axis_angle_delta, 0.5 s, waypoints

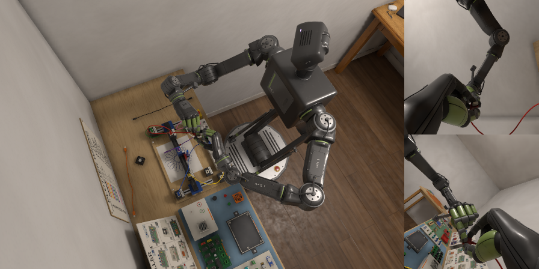R 536 32 357, 9 74 -67, -23 67 71, 5, tips 16 32 125, 16 59 126, 6 45 65, -10 42 58, -21 41 52. L 530 47 346, 63 -74 -21, 65 66 -39, 3, tips 15 -34 125, 16 -60 126, 6 -44 74, -10 -40 66, -21 -39 60. Base. Camera 728 442 1424, -18 -34 -92, -91 41 3

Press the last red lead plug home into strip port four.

right gripper: 0.0; thumb: 0.2 0.7 -0.2; index: 0.1 -0.7 -0.2; middle: 0.0 0.0 0.0; ring: 0.0 0.0 0.0; little: 0.0 0.0 0.0
left position: 0.0 0.0 0.0; gripper: 0.0; thumb: 0.1 -1.1 -0.3; index: 0.2 1.2 -0.3; middle: 0.0 0.0 -0.3; ring: 0.0 0.0 -0.3; little: 0.1 0.0 -0.3
base: 0.0 0.0 0.0
